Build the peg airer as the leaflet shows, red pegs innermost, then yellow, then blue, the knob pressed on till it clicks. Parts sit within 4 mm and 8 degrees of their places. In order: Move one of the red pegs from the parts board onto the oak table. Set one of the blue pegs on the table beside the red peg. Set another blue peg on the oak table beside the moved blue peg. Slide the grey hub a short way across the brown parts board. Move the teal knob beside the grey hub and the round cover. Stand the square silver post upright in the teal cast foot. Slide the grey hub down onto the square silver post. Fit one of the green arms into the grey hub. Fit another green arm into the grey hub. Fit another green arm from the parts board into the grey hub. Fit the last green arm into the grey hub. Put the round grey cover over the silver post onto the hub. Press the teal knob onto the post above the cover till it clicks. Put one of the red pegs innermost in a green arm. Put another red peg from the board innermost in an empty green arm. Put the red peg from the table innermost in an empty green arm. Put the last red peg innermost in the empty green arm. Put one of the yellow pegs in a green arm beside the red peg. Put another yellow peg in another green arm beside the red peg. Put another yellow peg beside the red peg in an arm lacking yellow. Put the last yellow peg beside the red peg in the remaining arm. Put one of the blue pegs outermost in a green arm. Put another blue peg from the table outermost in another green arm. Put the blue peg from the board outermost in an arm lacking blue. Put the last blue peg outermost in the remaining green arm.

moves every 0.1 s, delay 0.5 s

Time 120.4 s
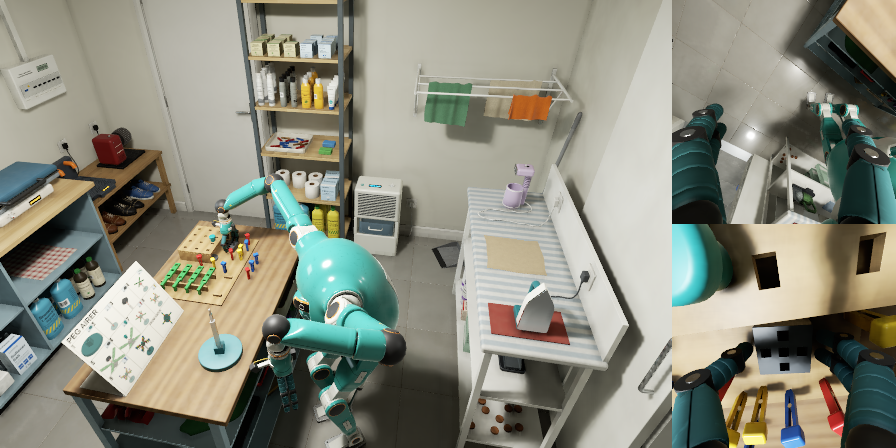C535 R364832684500600500529500596068t500457645i512542647m488542646e431741679 L464764434501600500466500594126t500575645i512426647m488426647e536726435

Rt500517496i500486497m500489498
R500488500t500521494i500483496m500485497
R500467500t500519496i500485497m500487498
R500453493500501500500t500518496i500484497m500486497
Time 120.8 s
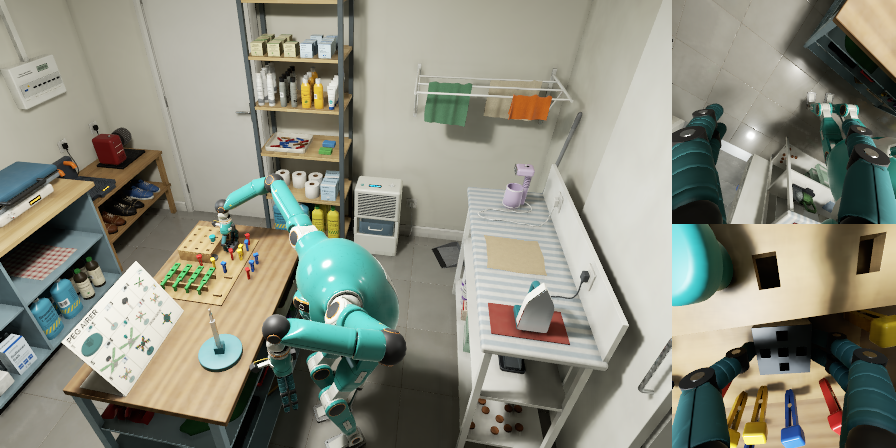C535 R364832684500600500529500596056t500463645i512535647m488536646e431741679 L464764434501600500466500594126t500575645i512426647m488426647e536726435

R502453482500503500500t500516497i500486498m500487498
R505463469500506500500t500514497m500488498
R506474458500508500500t500514498i500487498m500489499
R507481451500510500500t500513498i500488498m500490499
R507484449500510500500e502497499
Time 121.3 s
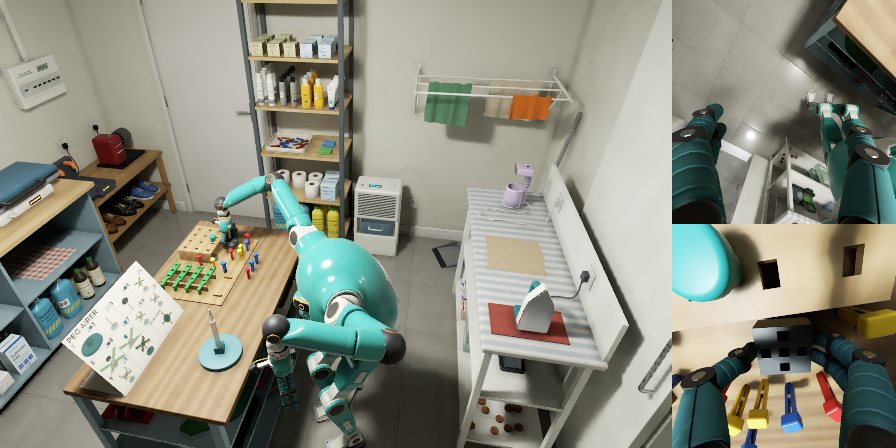C535 R364826684500600500529500596052t500465645i512534646m488535646e433738678 L464764434501600500466500594126t500575645i512426647m488426647e536726435

R507484449499510500500i500489498m500491498
R507484449499510499500t500512497
R508484450499510499500t500512498
R508484450500509500500i500490498m500492499
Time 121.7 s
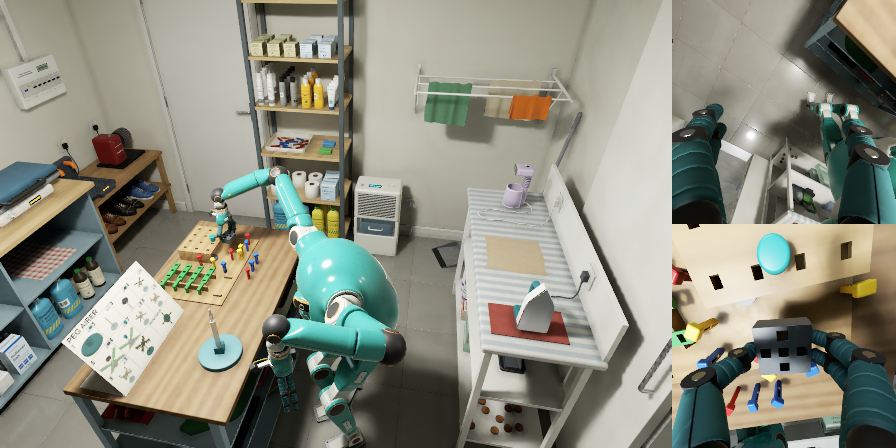C535 R366810671499600501537499593053t500464645i512534647m488534646e438729676 L464764434501600500466500594126t500575645i512426647m488426647e536726435

R507484449500509500500
R507485449499510499500
R507485450499510499500e455562495
R506484451500510500500
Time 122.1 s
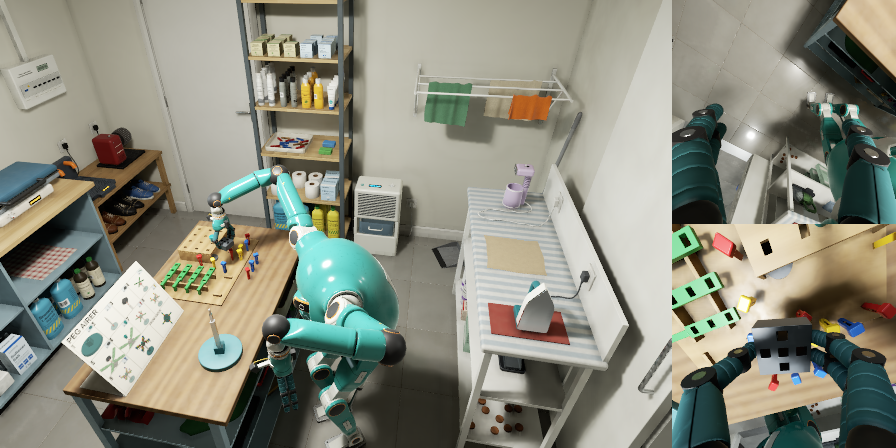C535 R369802649500600501550500586053t500464645i512534647m488534646e437729675 L464764434501600500466500594126t500575645i512426647m488426647e536726435

R506483449500510500500e456529472
R508484448500510500500e462508467
R508484448500510500500e467495465
R508483449500510500500e471487464
